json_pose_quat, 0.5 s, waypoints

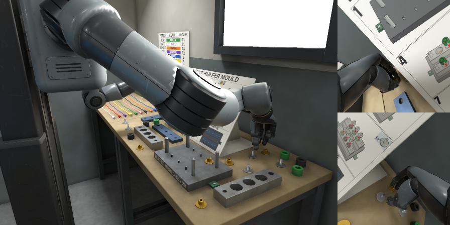R 614 -107 53, 1 2 -100, 82 57 2, 32, tips 16 23 124, 26 71 124, 6 71 125, -13 41 66. L 499 402 78, 5 1 -100, -99 -13 -5, 6, tips 17 -35 123, 24 -57 125, 6 -57 124, -13 -40 60. Base. Camera 135 -749 409, 23 92 -30, 97 -25 -3
{"right": {"position": [0.614, -0.107, 0.053], "rotation": [0.001, -0.461, -0.887, -0.013], "gripper": 0.032, "thumb": [0.016, 0.023, 0.124], "index": [0.026, 0.071, 0.124], "middle": [0.006, 0.071, 0.125], "ring": [-0.013, 0.041, 0.066]}, "left": {"position": [0.499, 0.402, 0.078], "rotation": [0.019, -0.751, 0.660, -0.017], "gripper": 0.006, "thumb": [0.017, -0.035, 0.123], "index": [0.024, -0.057, 0.125], "middle": [0.006, -0.057, 0.124], "ring": [-0.013, -0.040, 0.060]}, "base": [0.000, 0.000, 0.000]}

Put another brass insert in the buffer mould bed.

{"right": {"position": [0.649, -0.098, 0.040], "rotation": [-0.005, -0.498, -0.867, -0.015], "index": [0.025, 0.071, 0.124]}, "left": {"position": [0.398, 0.368, 0.093], "rotation": [0.019, -0.640, 0.768, -0.019], "gripper": 0.000, "thumb": [0.018, -0.045, 0.120], "index": [0.024, -0.051, 0.123], "middle": [0.006, -0.052, 0.122], "ring": [-0.013, -0.041, 0.057]}}
